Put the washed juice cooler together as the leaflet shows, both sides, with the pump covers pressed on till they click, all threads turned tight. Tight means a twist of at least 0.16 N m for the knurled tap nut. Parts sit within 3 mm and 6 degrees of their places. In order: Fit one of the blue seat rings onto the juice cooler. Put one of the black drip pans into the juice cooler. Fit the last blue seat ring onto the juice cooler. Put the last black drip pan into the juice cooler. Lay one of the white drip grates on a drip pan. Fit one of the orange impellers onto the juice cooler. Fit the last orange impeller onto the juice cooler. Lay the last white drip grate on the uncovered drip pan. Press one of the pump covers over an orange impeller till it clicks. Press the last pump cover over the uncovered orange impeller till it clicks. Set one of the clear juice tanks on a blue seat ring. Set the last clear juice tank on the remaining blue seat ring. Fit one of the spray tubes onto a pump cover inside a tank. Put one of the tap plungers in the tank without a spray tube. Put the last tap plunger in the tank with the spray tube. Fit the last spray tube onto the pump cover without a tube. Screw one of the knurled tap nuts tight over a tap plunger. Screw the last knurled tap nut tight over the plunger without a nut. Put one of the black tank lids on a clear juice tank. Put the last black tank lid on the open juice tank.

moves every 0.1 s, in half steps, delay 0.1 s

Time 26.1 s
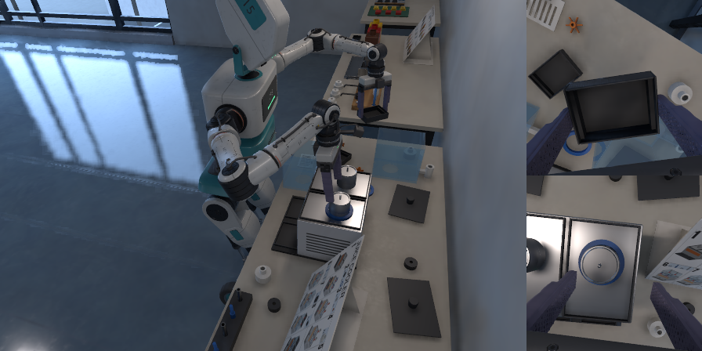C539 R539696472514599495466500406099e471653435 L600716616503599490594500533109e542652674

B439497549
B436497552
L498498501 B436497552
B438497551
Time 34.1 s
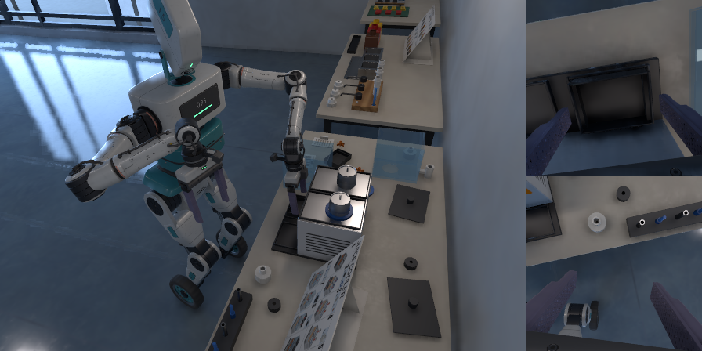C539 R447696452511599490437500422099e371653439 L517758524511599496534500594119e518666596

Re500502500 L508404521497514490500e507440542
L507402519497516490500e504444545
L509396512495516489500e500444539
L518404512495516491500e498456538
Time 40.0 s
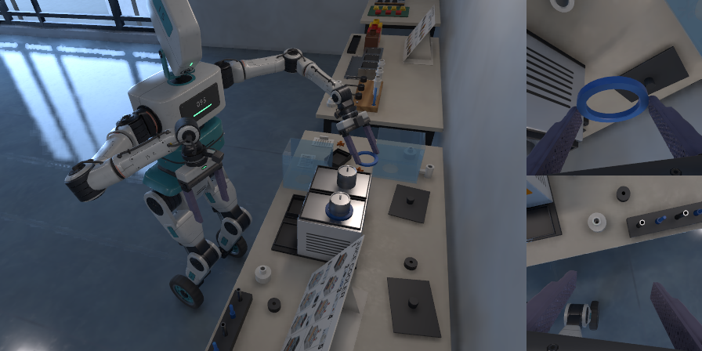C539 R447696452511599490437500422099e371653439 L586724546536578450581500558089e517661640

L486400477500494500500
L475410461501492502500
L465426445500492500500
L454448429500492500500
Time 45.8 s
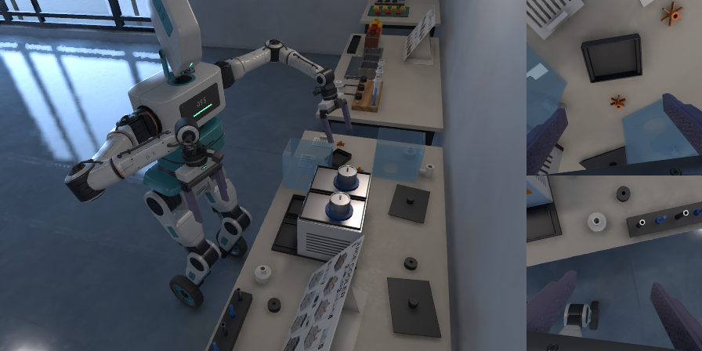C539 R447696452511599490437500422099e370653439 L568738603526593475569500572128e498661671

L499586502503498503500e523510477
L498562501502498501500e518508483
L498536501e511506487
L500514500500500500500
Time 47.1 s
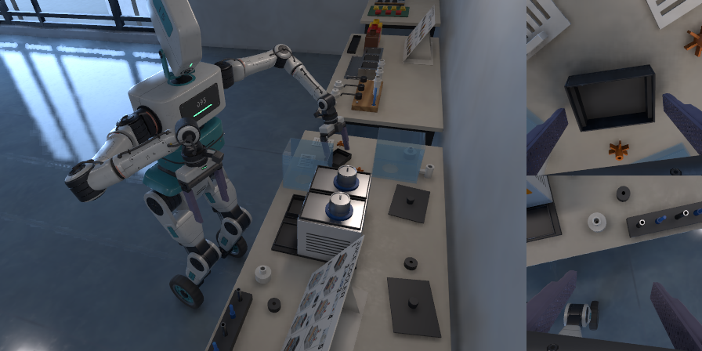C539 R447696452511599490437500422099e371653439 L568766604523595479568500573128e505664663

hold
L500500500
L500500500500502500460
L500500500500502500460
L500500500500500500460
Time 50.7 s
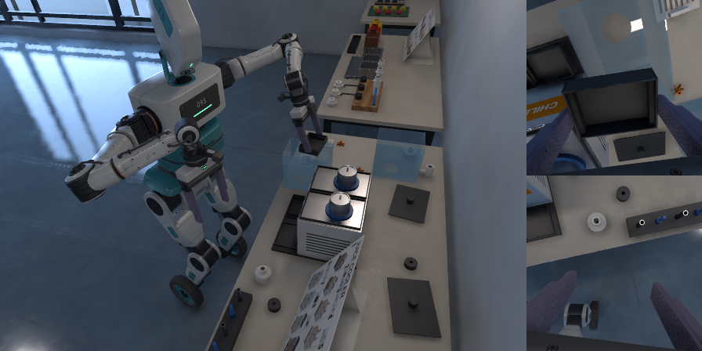C539 R447696452511599490437500422099e371653439 L533714556528595487545499590109e515644640

L441524416498488501500e513490399
L438528423498488501500e506496399
L435532428498488501500e500504401
L435538428498492501500e495512402
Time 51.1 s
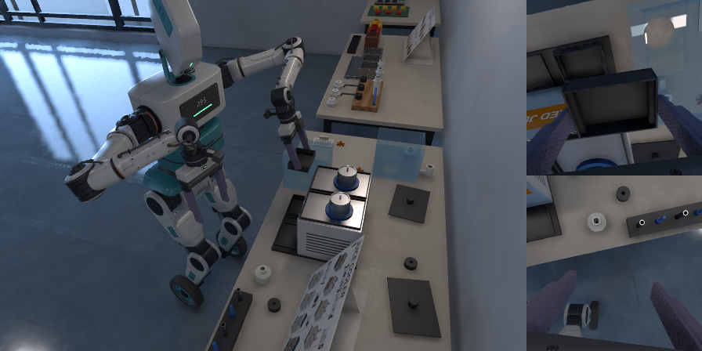C539 R447696452511599490437500422099e371653439 L520719538529595490535499594109e518642616

L437544428e489520406
L449550427e484526409
L463554423e478532411
L476558419e476540417
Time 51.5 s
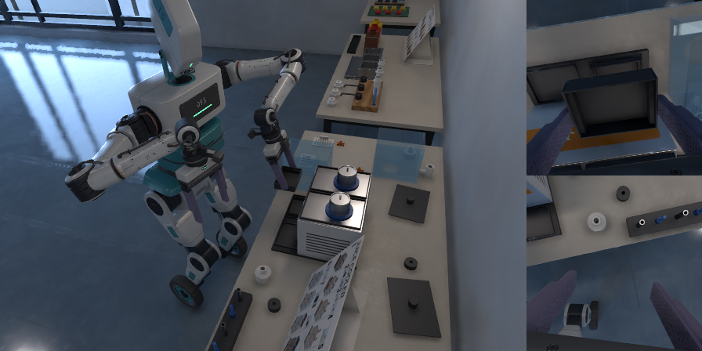C539 R447696452511599490437500422099e371653439 L506729521529595491532500595109e516646594

L489562418e471544421
L502564421
L510566421498500499500
L517564423
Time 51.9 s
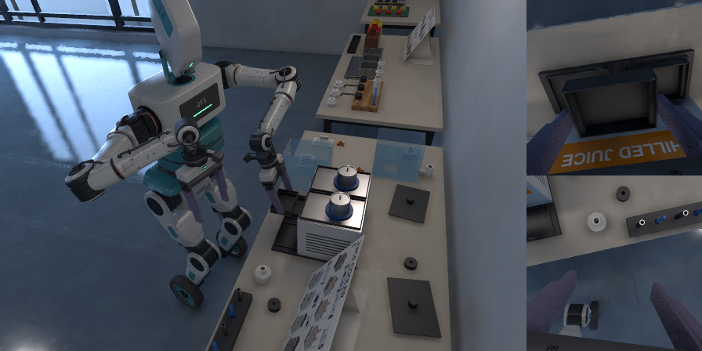C539 R447696452511599490437500422099e371653439 L503743503529595491532499595109e509656576

L516560429
L512550453
L508538477
L507520494
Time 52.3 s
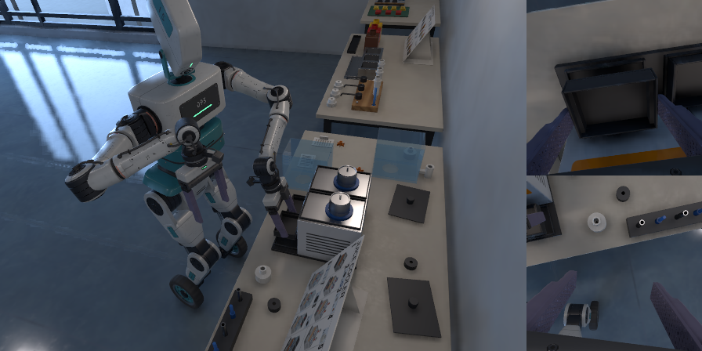C539 R447696452511599490437500422099e371653439 L505756489529595491531500595109e501667565

hold
hold
L502498499
hold
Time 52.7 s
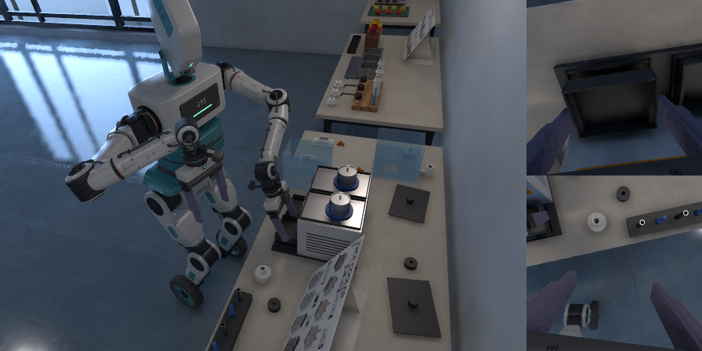C539 R447696452511599490437500422099e371653439 L506759488530595490532500595109e500669564

L500500500
L500508500
L499516498
L499520498
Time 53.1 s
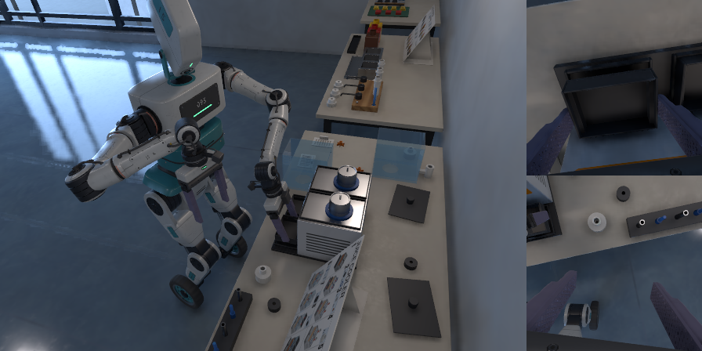C539 R447696452511599490437500422099e371653439 L506760488530595490531500595109e500670564

L500520500500502500500e494504493
L500518500e494502493
L500514500500500500500e498510499
L498510501e497508497
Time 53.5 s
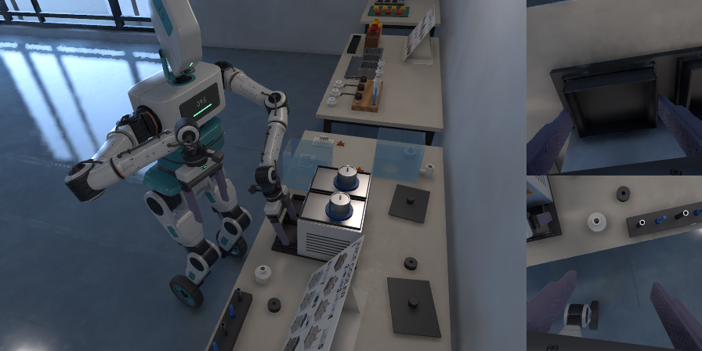C539 R447696452511599490437500422099e370653439 L506764488530595490532500595109e499671563

Le500504500
hold
hold
L502500499500500500510
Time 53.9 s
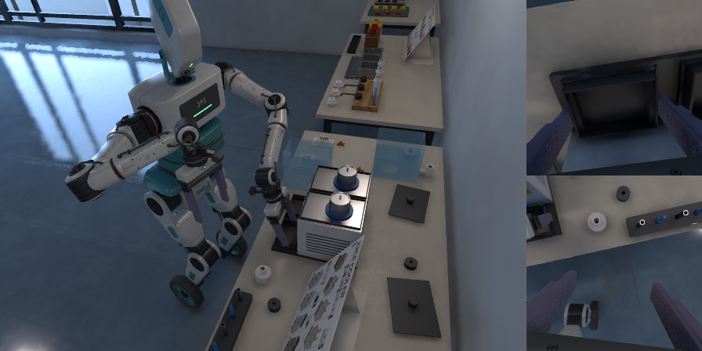C539 R447696452511599490437500422099e371653439 L506765488530595490532500595109e498673563

hold
hold
hold
hold
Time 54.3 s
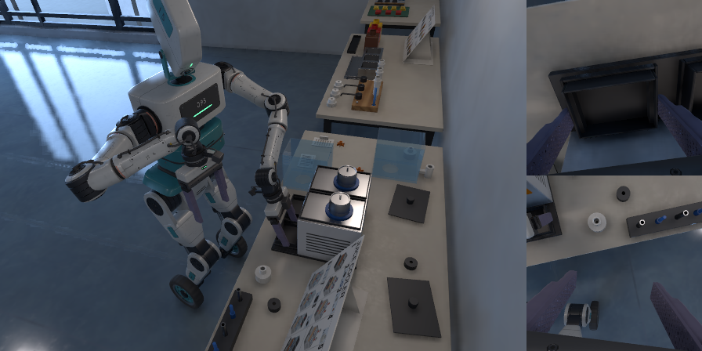C539 R447696452511599490437500422099e371653439 L506765488530595490532500595115e498673563

hold
L500496500
L500480500
L502462506500498500500
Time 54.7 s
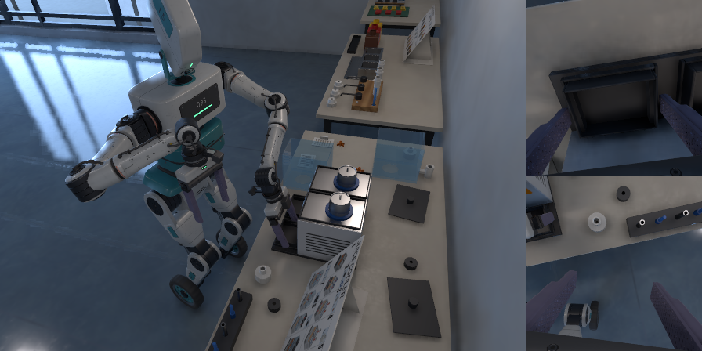C539 R447696452511599490437500422099e371653439 L506765488530595490532500595119e498673563

L506446531500490500500
L512438561501480502460e540444541
L515434579501474502460
L517434587502472501460
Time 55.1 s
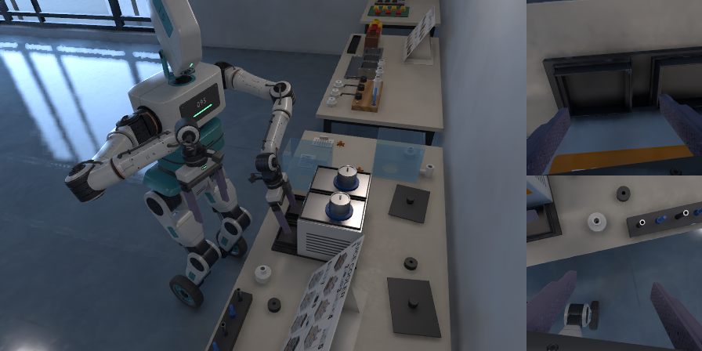C539 R447696452511599491437500422099e371653439 L508752497530595493522501598119e504664568

L519436588502472501500
L524438589502470501500
L526440590502470501470e527454569
L527442592502470501500
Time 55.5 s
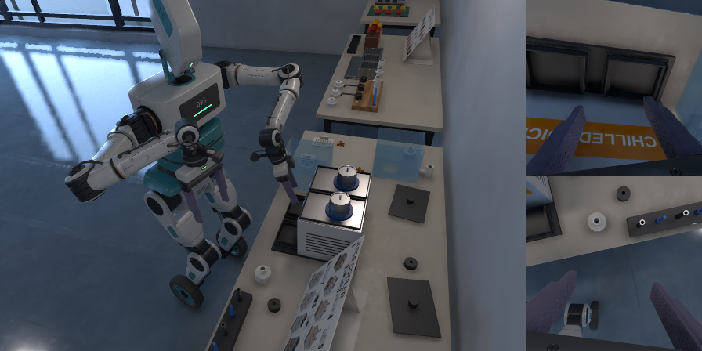C539 R447696452511599491437500422099e370653439 L513738516531595499501501600079e513654583

L529446594503470503500
L533448593501470504500
L537452592501472502500
L539454593502472501500e505474581
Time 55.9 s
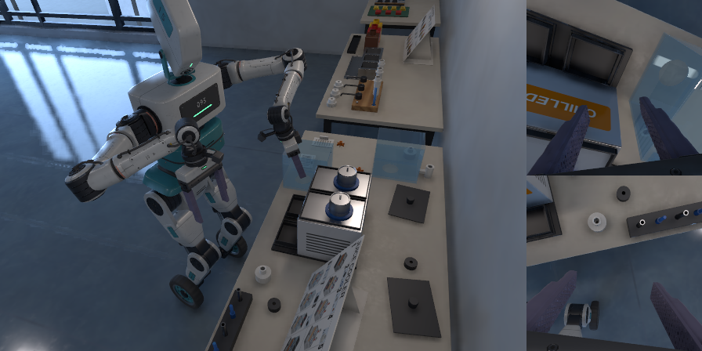C539 R447696452511599491437500422099e370653439 L519726536529596505479501598068e518646601

L540460595502470501500
L540464597502470501500
L540474597502472501500
L543484598501472502500
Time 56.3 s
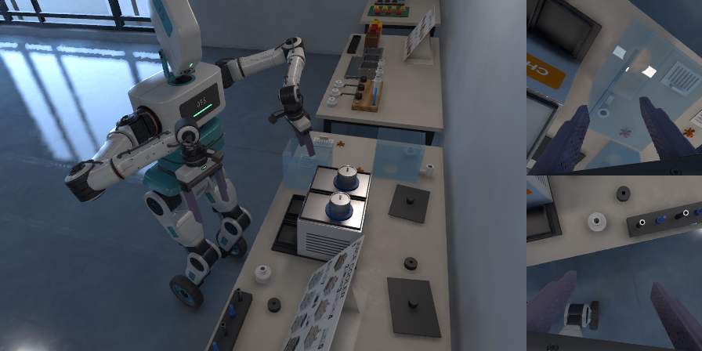C539 R447696452511599491437500422099e370653439 L528717557526596512458500591068e518642621

L543498600501470502500e485508585
L543508600502470499500e482510579
L541518599502472499500e480520574
L540526597500472500500e479526568
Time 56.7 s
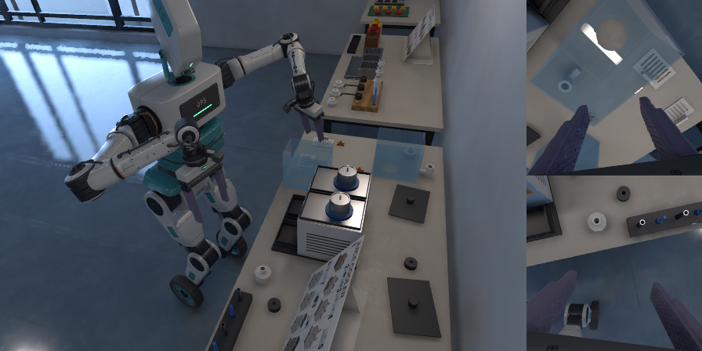C539 R447696452511599491437500422099e370653439 L538717579522596517439500579068e515645640

L538534595500472500500e476526564
L533542595502472499500
L529544594500472500500
L525548593500472500500
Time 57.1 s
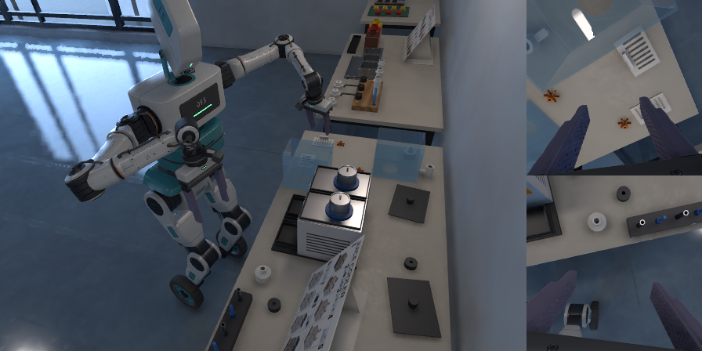C539 R447696452511599491437500422099e370653439 L546725601517596521423500564068e510651655

L522554591500472500500
L522556589500472500500
L519556588500472500500
L517556589500474500500
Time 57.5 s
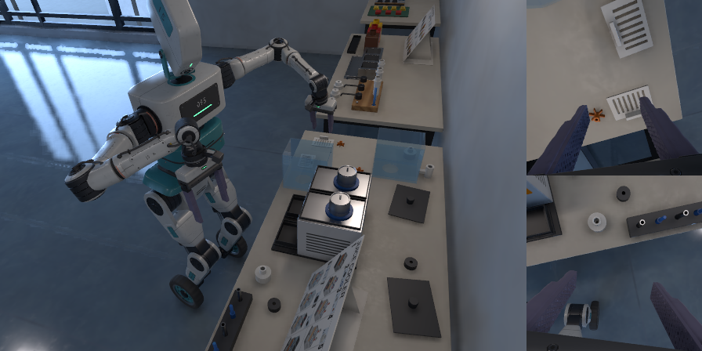C539 R447696452511599491437500422099e370653439 L550737621512597523411500546068e503658666

L519558588500478500500
L519558588500482500500
L519556586
L519552578
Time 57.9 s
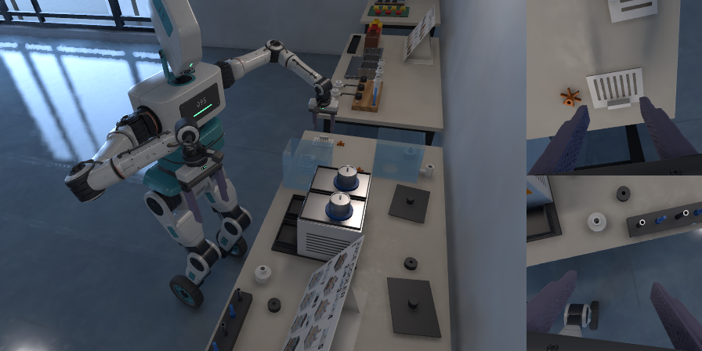C539 R447696452511599490437500422099e370653439 L555750641507597524405499531068e498662672

L512544553499500498500
L505536528
L503520510
hold
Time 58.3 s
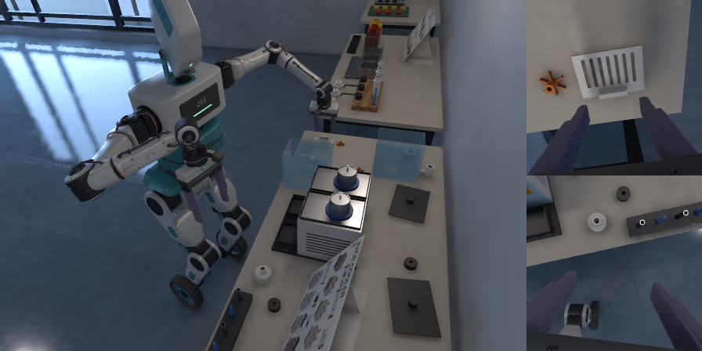C539 R447696452511599490437500422099e370653439 L557760651507597524405499531068e495664674

L501500498
hold
hold
hold
L498518499
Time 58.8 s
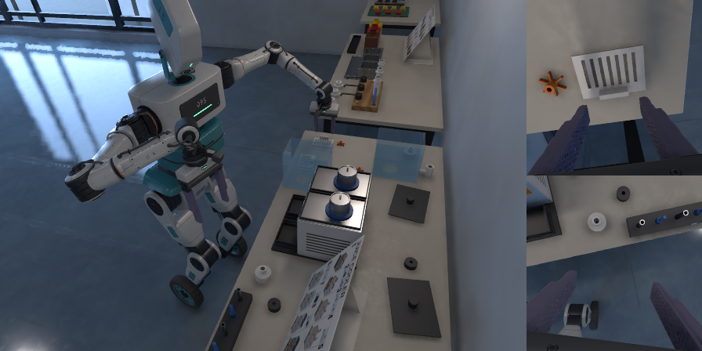C539 R447696452511599490437500422099e371653439 L557760651508597524405500531068e496664674

L498536499500498500500
L498542501
L500538500
L500524500
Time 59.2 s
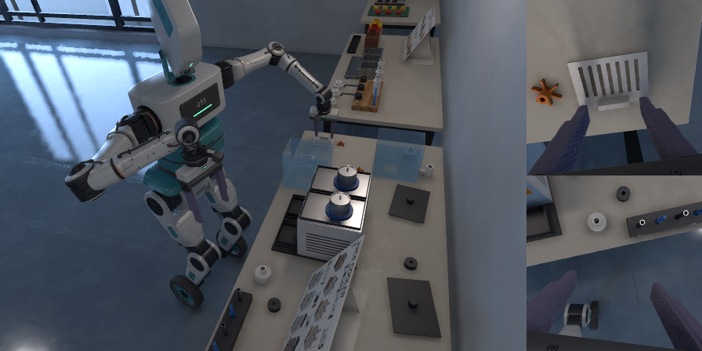C539 R447696452511599490437500422099e371653439 L557767651507597525405500530068e498664672

hold
hold
L500498500500500500460
L500498500500500500460
L500500500500500500460
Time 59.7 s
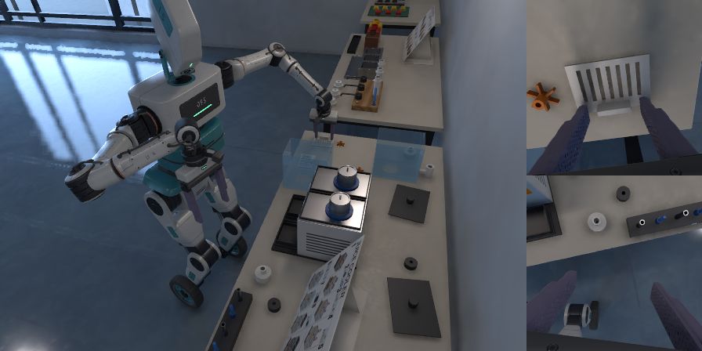C539 R447696452511599490437500422099e371653439 L557769651507597525405500530068e499665671

L500500500500500500460
L500500500500500500460
L500500500500500500490
L500500500500500500490
L500500500500500500490
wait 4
L499482496500502500500
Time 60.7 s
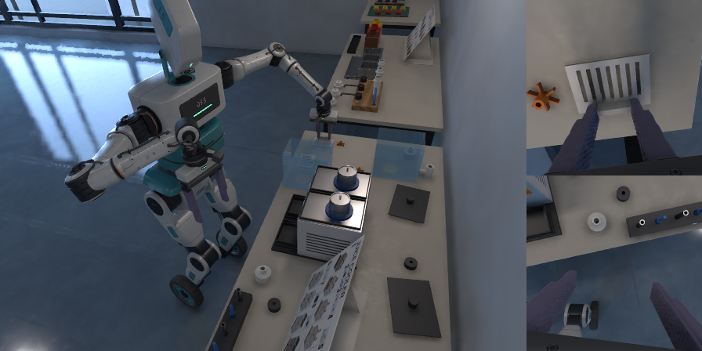C539 R447696452511599490437500422099e371653439 L557769651507597525405500530043e499665671

L497460488500506500500
L493438473500514500500
L490424455502522499500
L488414447502526501500
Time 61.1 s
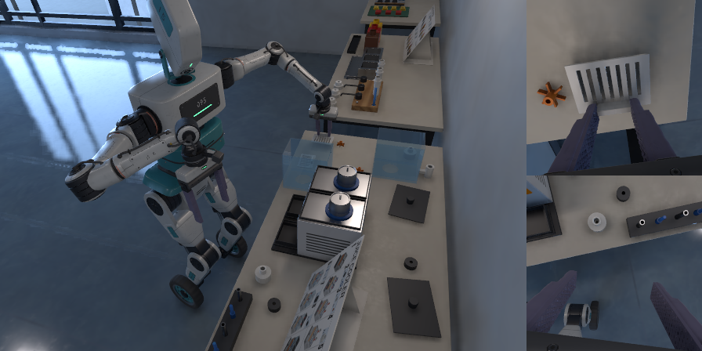C539 R447696452511599490437500422099e371653439 L556761647509597524407500536043e496664674

L488412445501526502500
L485412444501526502500
L482414441501528502500
L477420436501528502500
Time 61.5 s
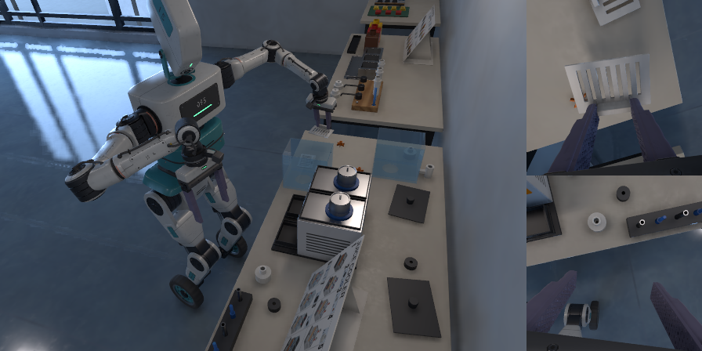C539 R447696452511599490437500422099e371653439 L553741635514596522416500554043e494662675

L469428430500528500500
L463438423500528500500
L456448419501526502500e526478472
L449462416501526502500e529476469
